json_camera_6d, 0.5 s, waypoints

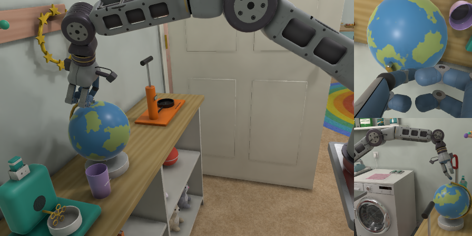R -270 -48 822, -19 68 70, -21 67 -71, 0, tips 0 0 147, 18 11 108, -18 11 108, -18 -11 108. Camera 562, -7 -90 -43
{"arm": {"position": [-0.270, -0.048, 0.822], "rotation": [0.959, 0.282, -0.018, -0.211, 0.673, -0.709], "gripper": 0.000, "thumb": [0.000, 0.000, 0.147], "index": [0.018, 0.011, 0.108], "middle": [-0.018, 0.011, 0.108], "ring": [-0.018, -0.011, 0.108]}}

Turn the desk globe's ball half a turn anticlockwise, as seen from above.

{"arm": {"position": [-0.273, -0.047, 0.824], "rotation": [0.958, 0.286, -0.014, -0.211, 0.674, -0.708], "gripper": 0.000, "thumb": [0.000, 0.000, 0.147], "index": [0.018, 0.012, 0.109], "middle": [-0.018, 0.011, 0.108], "ring": [-0.018, -0.011, 0.108]}}
